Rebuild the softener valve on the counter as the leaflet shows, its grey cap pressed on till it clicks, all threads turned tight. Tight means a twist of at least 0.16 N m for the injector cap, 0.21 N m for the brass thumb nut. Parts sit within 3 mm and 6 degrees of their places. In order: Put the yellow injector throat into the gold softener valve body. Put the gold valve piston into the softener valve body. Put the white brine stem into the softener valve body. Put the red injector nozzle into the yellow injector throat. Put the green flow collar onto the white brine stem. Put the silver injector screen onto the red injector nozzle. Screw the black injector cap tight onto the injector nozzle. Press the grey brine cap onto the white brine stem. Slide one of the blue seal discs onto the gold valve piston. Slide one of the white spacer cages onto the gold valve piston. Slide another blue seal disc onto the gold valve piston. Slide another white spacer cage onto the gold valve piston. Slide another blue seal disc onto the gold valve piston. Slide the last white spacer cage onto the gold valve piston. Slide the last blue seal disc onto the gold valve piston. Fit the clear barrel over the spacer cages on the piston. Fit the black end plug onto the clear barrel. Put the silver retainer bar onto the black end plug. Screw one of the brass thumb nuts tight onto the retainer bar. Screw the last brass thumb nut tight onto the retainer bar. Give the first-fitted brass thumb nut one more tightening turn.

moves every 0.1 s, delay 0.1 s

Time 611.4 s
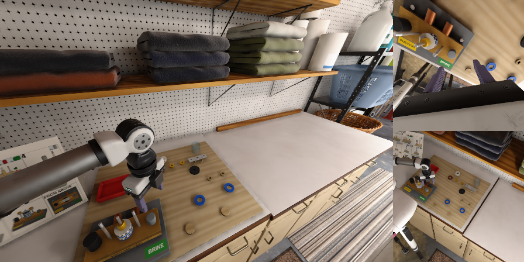C531 R470602313499600499537502593068e411551245

R545535523
R544536523
R543536523
R540533521
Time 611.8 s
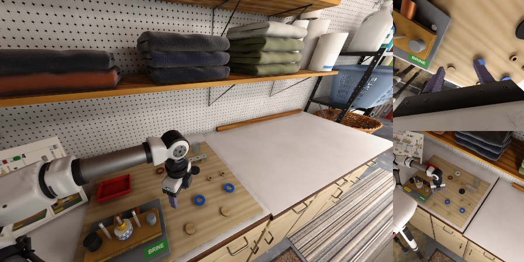C531 R489616323499600499537502593068e415555272

R534529519
R525521514
R515513509
R507506504
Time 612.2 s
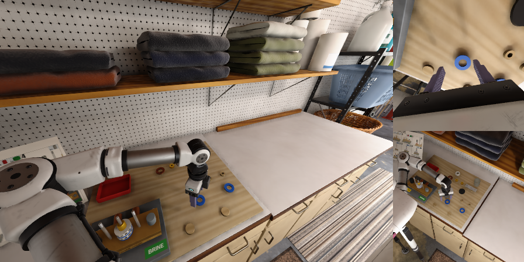C531 R504629331499600499537501593068e424558293

R502502501500500500500
hold
hold
hold
R500506500
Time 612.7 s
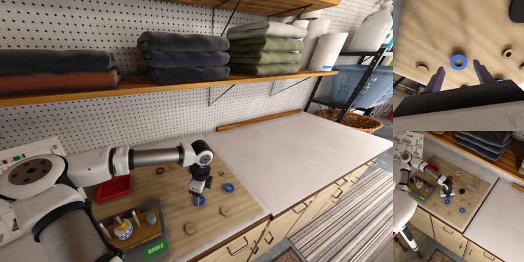C531 R505630332499600499537501593068e425558294

R500513500
R500516500
R500514500
R500508500
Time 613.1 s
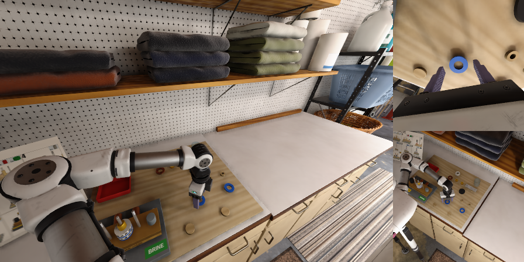C531 R505634332499600499537501593068e424560295

hold
hold
R500500500500500500463
hold
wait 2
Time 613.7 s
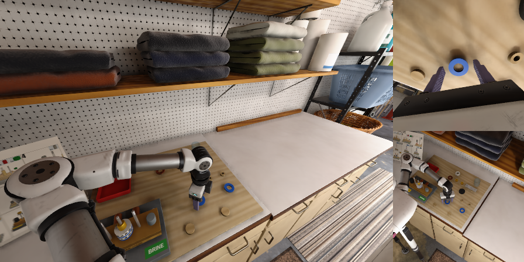C531 R505636332499600499537501593068e425561295

hold
hold
hold
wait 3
R500493500
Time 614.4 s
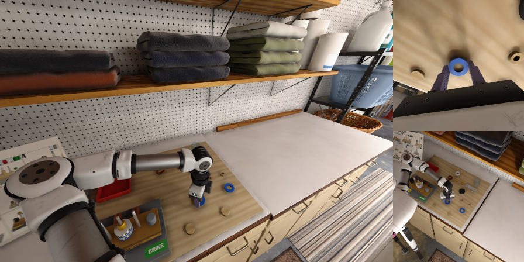C531 R505636332499600499537501593045e425561295

R499484499
R490474494
R479467489
R468465483500500499500
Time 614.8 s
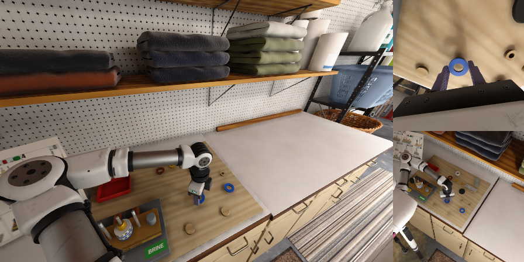C531 R503630331499600499537501593045e423558292

R460465479
R456466476
R455467476
R454468475
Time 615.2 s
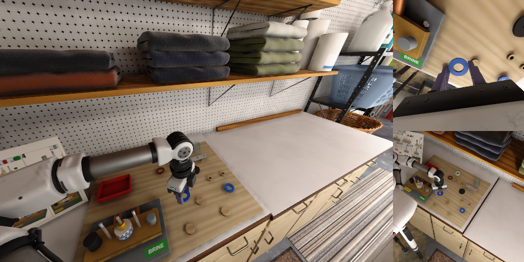C531 R488615323500600500537500593045e414555270

R453468475
R452472474
R451477473
R450486473e504503441
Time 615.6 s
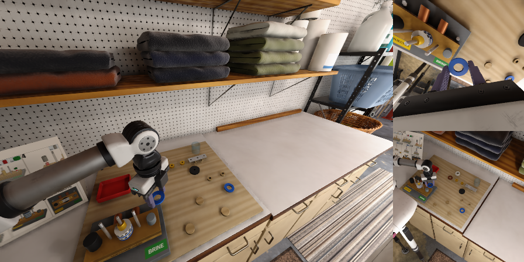C531 R468601312500600499538500593045e409557245

R452495475e508500443
R462505479e510499453
R473514486e508501466
R485521493e503506481
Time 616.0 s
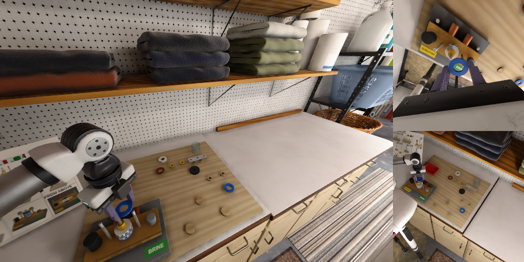C531 R448598301501600499537501593045e411559221

R495525497
R499523500
R500517500
R501509500
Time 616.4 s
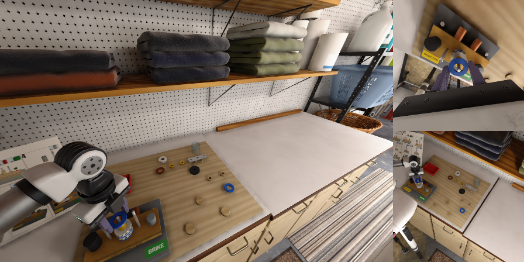C531 R444608299500600499537501593045e411563217

hold
hold
R500500500
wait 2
R500507500
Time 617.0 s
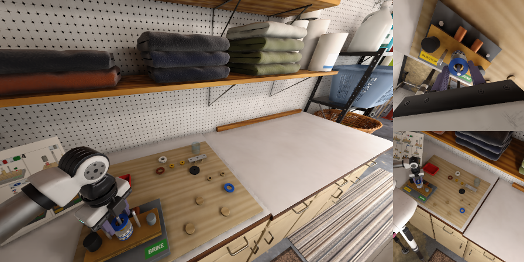C531 R445610299500600499537501593045e411564216

R500514500
R500516500
R500514500
R500509500
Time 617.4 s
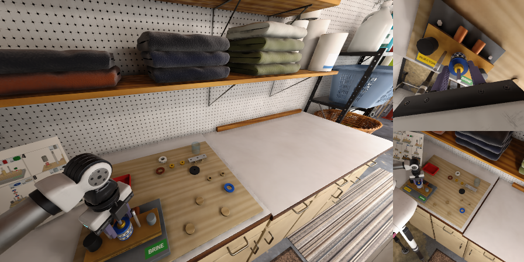C531 R445616299500600499537501593045e410566216

hold
hold
R500501500500500500510
R500501500500500500509
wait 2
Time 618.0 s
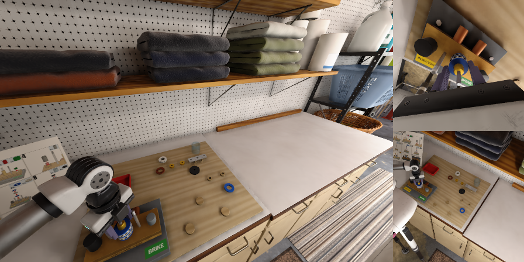C531 R445617299500600499537501593045e410567216

hold
hold
hold
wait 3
R500492500
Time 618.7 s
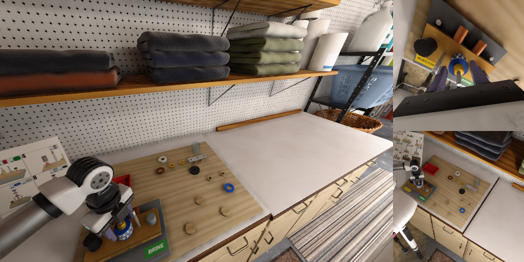C531 R445617299500600499537501593054e410567216

R499483500
R499469500
R500460502500500500514
R501461509
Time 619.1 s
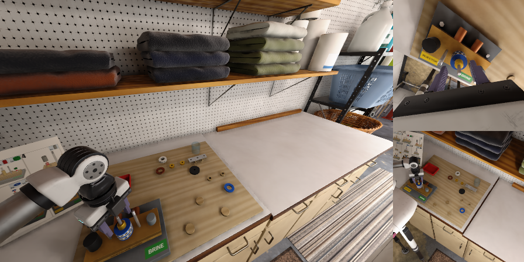C531 R444608299500600499537501593054e411564216

R502470520e500479522
R503488538e497481539
R504505552
R505520558
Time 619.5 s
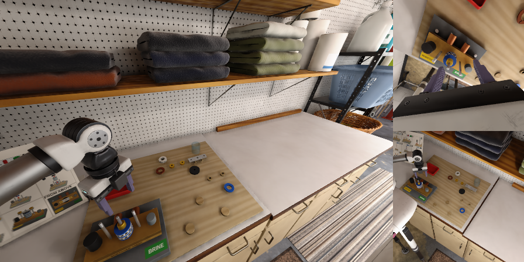C531 R445598311500600499537501593068e411555227

R505529557
R505530557501500500500
R505528558
R505525560
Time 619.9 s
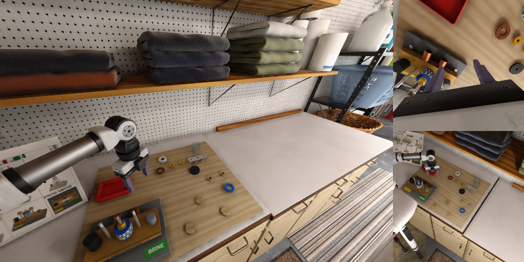C531 R448609336500600498537501593068e409556252

R505522561
R505521561
R505521561
R505521562
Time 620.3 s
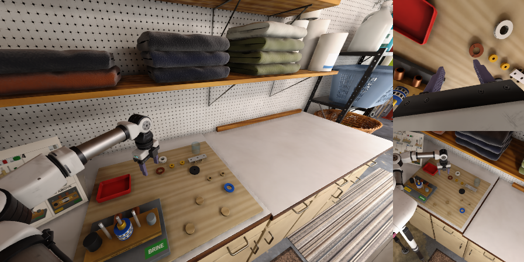C531 R450619365501600499537501593068e416563282

R504521561
R504521556
R504520549
R502516536
